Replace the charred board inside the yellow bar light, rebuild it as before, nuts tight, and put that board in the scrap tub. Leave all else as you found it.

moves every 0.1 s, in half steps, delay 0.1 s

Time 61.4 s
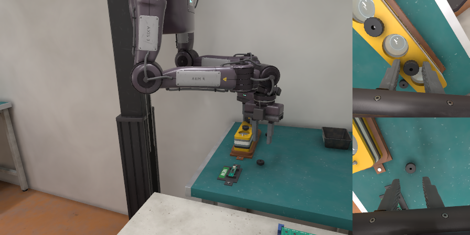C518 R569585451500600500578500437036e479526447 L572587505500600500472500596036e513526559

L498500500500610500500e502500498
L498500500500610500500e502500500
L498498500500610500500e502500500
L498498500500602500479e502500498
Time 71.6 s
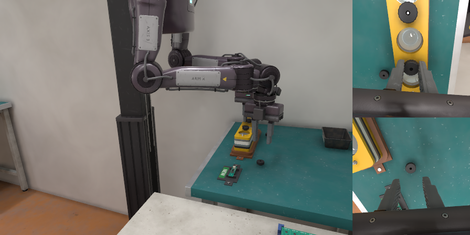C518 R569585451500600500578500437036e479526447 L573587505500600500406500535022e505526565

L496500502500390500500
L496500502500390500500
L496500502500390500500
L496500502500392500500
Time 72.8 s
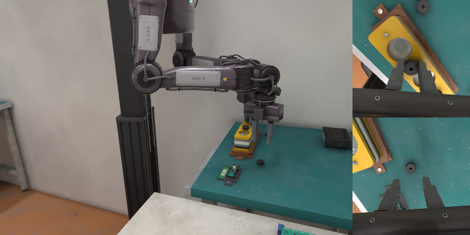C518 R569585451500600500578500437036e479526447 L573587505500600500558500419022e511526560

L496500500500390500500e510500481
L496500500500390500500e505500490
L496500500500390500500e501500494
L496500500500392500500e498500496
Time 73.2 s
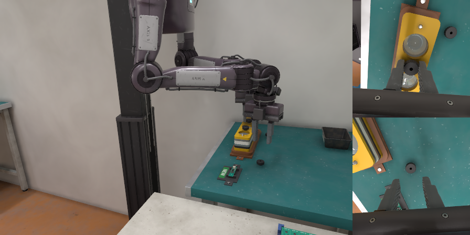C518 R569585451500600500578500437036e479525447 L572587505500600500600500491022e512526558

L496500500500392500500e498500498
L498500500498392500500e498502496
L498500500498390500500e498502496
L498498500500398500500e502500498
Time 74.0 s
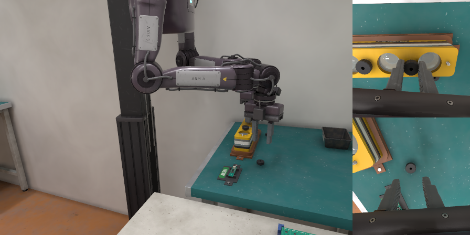C518 R569585451500600500578500437036e479526447 L572586505500600500551500586022e514526559

hold
hold
hold
L500498502
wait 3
R497488506500548500500 L500492500500508500500
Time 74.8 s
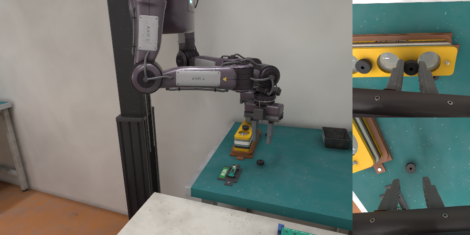C518 R569585451500600500578500437036e479526447 L572586505500600500551500586022e514526559

R497478514500594500500 L504488502500520500500
R495484526500606500500 L526490519500548500500
R494494536500606500500 L549494535500576500500
R494498540500608500500 L564496545498590500500
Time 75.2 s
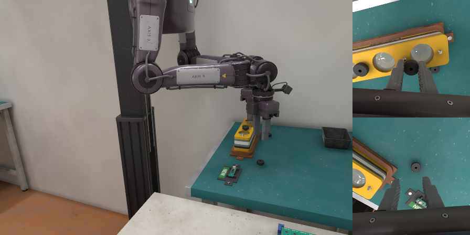C518 R568583456500600500512500401036e479526445 L579584509500600500578500563022e515526561

R494500540500608500500 L568496545498594500500
R494500540500606500500e527502487 L568496545500596498500
R494500538500606500500 L566496543500598498500
R494500538500608500500 L558506540500598500500
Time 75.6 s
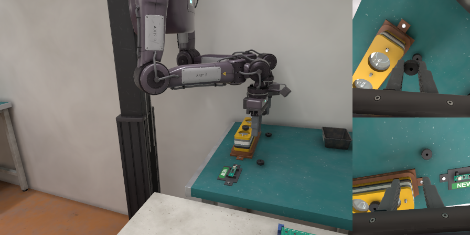C518 R567583465500600500435500424036e484526442 L594583519500600500600500493022e516526558

R492500539500608500500 L547520531500596500500
R494500540500606500500 L528544519500596498500
R494500540500606500500 L511562509500596498500
R492498539500608500500e527500507 L502572504500590500500
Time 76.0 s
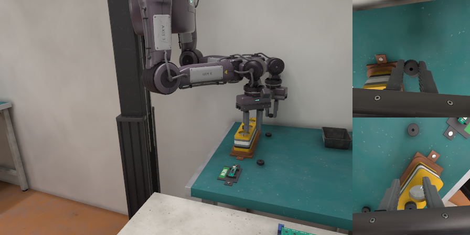C518 R566583474500600500400500497036e491526443 L601593524500600500568500427022e518526555

R492498539500608500500e515500510 L500570500500578500500
R494500538500608500500e513500511 L498556498498548498500
R494500538500606500500e511500513 L498536500498516498514
R494498540500604500500e511500515 L498518500500502500500
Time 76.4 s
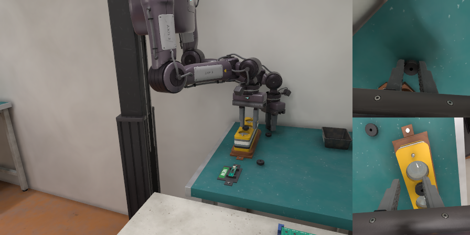C518 R565583482500600500431500572036e494526444 L602606524500600500535500406022e520526554

R494498536500596500500e512500515
R496500520500560500500e509502511
Re503502506
R498498500
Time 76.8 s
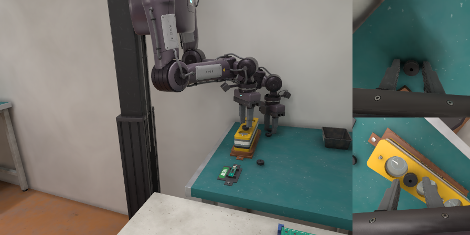C518 R565583487500600500470500595036e496526446 L602606524500600500536500407036e520526554

hold
hold
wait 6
R496500498 L496498500
hold
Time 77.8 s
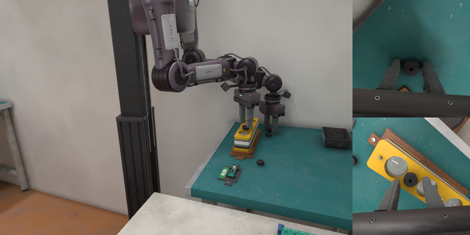C518 R565583487500600500470500595036e496526446 L602606524500600500536500407036e520526554

hold
hold
R498506498 L498474500500502500500
R498516498 L498448500500510500500
R498518500 L498430500500540500500
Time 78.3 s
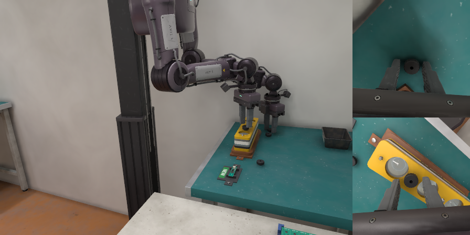C518 R565584487500600500470500595036e495526447 L602604524500600500535500406036e519526555

R498516500500500498479 L498422500500568500500
R496510500 L498432500500566500500
L498452500500550500500
L498474500500526500500
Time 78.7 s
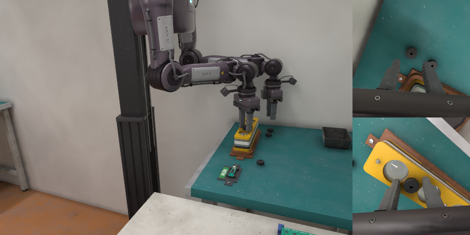C518 R564588487500600500470500595033e492526451 L601587524500600500491500400036e517526557

hold
hold
hold
L500498498500500500500
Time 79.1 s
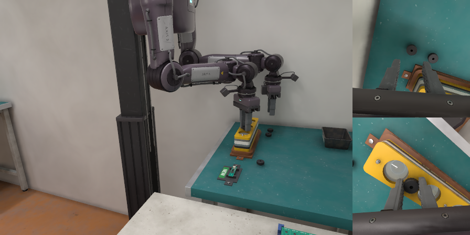C518 R564588487500600500470500595024e492526451 L601586524500600500484500401036e517526556

hold
hold
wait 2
R498498500500454500500
R498498500500406500500
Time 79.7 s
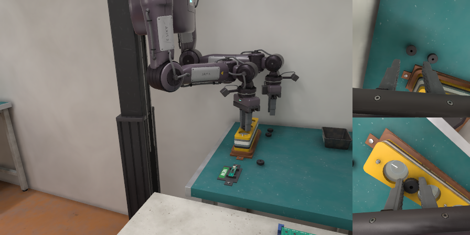C518 R564588487500600500465500594024e491526451 L602585524500600500484500401036e517526556

R498498500500390500500
R498498500500390500500
R496498500500390500500
R496498500500390500500
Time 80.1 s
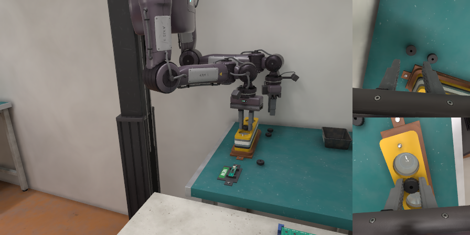C518 R565588487500600500407500537024e488526447 L602585524500600500484500401036e517526556

R496498500500390500500
R496498500500390500500
R496498500500390502500
R496498500500390502500
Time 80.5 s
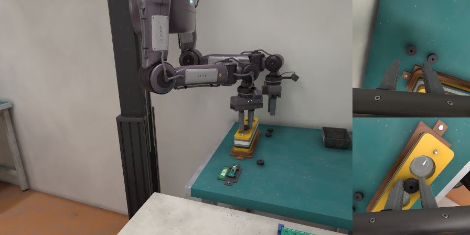C518 R565588487501600500411500454024e485526445 L602586524500600500484500401036e517526556

R496498500500390500500
R494498499500390500500
R494498497500392502500
R494498497500392502500
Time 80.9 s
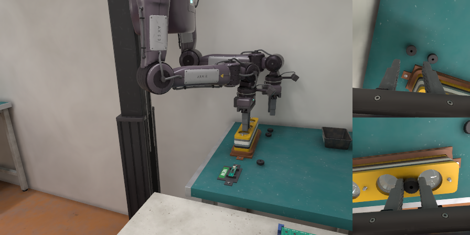C518 R565588487501600500466500406024e484526444 L602586524500600500484500401036e517526556

R494498497500390500500 L496498500
R494498497500390500500
R496498498500392502500
R496498498500392502500
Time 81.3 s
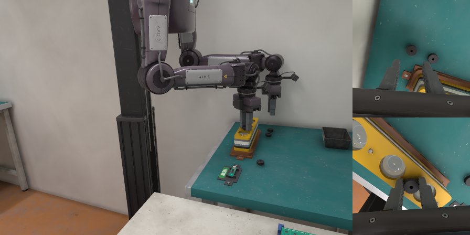C518 R565588487500600500557500418024e486526445 L602586524500600500484500401036e517526556

R496498498500390500500
R496498496500390500500
R496498496500392500500
R496498496500392500500
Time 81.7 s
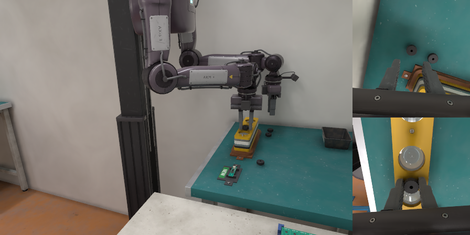C518 R565588487500600501599500489024e489526447 L602586524500600500484500401036e517526556

R496498496500390500500
R498498496500390498500
R498498496500392498500e524500498
R498498496500392498500e510500499
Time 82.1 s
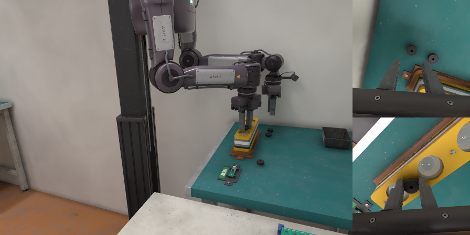C518 R564588487500600501574500567024e494526448 L602586524500600500484500401036e517526556

R498498496500390498500e504500498
R498498498500392498500e504500496
R498498498500392498500e500500498
R500498498500390500500e500500498
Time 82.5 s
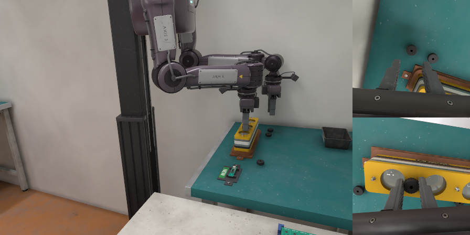C518 R564588487500600500499500600024e494526448 L601586524500600500484500401036e517526556

R500498498500390500500e502498498
R498498500500398500512e504500498
R498498500500436500500
hold
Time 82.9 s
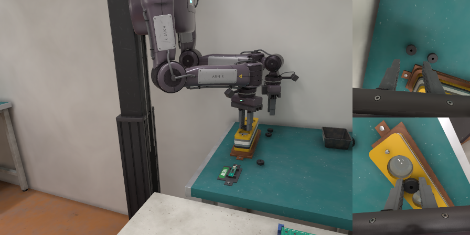C518 R564588487500600500429500571024e495526447 L601586524500600500484500401036e517526556

hold
hold
hold
R498500500500508500500
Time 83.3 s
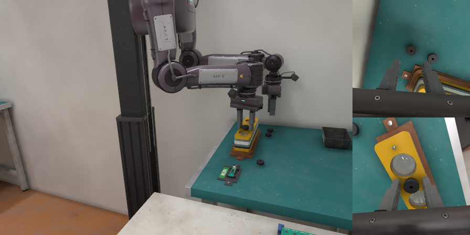C518 R564587487500600500426500568036e495526447 L601585524500600500484500401036e517526556

R498500500500548500500
R498500500500590500500
R498498500500606500500
R498498500500608498500
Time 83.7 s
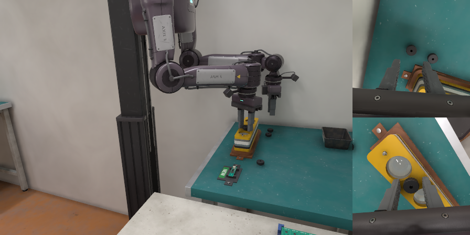C518 R565588487500600500455500589036e492526447 L602586524500600500484500401036e517526556

R498498500500610498500
R498500498500610500500
R498500498500608500500
R498500500498608500500
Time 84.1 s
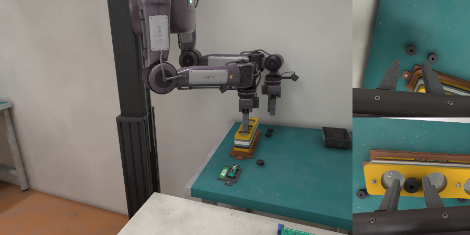C518 R564588487500600500547500588036e486526446 L601585524500600500484500401036e517526556

R498498500498610500500
R498498500500608500500
R498500500500608500500
R498500500500610500500
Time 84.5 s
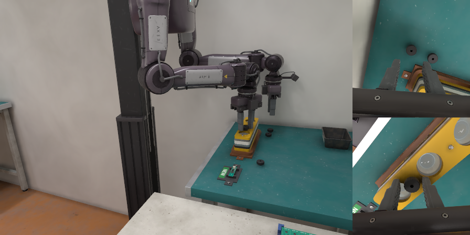C518 R564587487499600500597500523036e484526445 L601585524500600500484500401036e517526556

R498498500500610500500
R498498500498610500500
R498498500498608500500
R500500500500608500500
